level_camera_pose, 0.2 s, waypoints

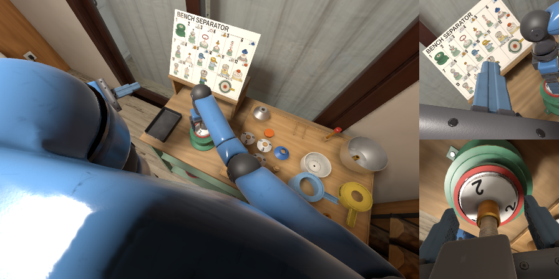R -32 707 427, 0 100 -1, 95 1 31, 86. L -235 399 383, 71 21 67, 39 67 -63, 0. Base. Camera 852, 0 90 44, 100 0 0
R492677357500600499595501531086 L441600346571521567539567437000 B500500500

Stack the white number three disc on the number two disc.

R495672354
